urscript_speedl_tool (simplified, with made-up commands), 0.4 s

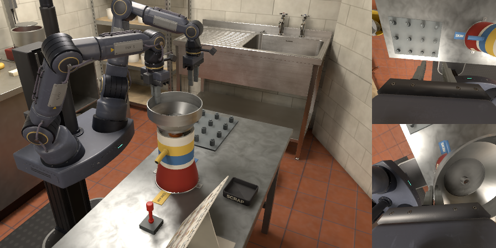R -116 508 1075, -1 100 0, 74 1 -67, 3. L 29 523 1297, 0 100 0, -46 0 -89, 40. Base. Camera 839, 0 50 87, 100 1 0

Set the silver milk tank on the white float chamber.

right: speedl(in_tool([0.003, 0.002, 0.034, -0.01, -0.01, 0.00]), a=5)
right: rq_move(255)
left: speedl(in_tool([0.000, 0.000, 0.000, 0.00, 0.00, 0.00]), a=5)
left: rq_move(162)
set_base([0.000, 0.000, 0.000])
